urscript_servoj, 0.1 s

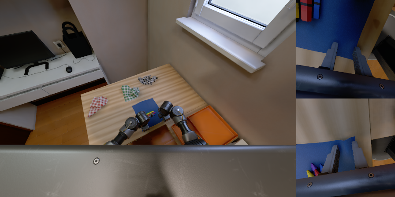R joints 9 -1 -16 79 -40 -87 118, 424 -124 13, 0 0 -100, -89 -46 0, 27. L joints 3 -2 -35 86 -21 -89 -7, 348 35 13, 0 0 -100, -89 -46 0, 32. Torso joints 928. Base. Head 0 58. Camera 118 0 830, 53 0 -85, 0 -100 0
servoj([0.1547, -0.0095, -0.2755, 1.3832, -0.6916, -1.5236, 2.0588]) # right
rq_move(193) # right
servoj([0.0489, -0.0270, -0.6091, 1.4987, -0.3622, -1.5488, -0.1241]) # left
rq_move(181) # left
set_torso([0.928])
set_base([0.000, 0.000, 0.0000])
set_head([0.0001, 1.0136])

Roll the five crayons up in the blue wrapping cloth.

servoj([0.1591, -0.0087, -0.2775, 1.3747, -0.6890, -1.5189, 2.0582]) # right
rq_move(209) # right
servoj([0.0525, -0.0276, -0.6066, 1.4917, -0.3627, -1.5448, -0.1261]) # left
rq_move(204) # left
set_base([0.000, 0.000, -0.0005])
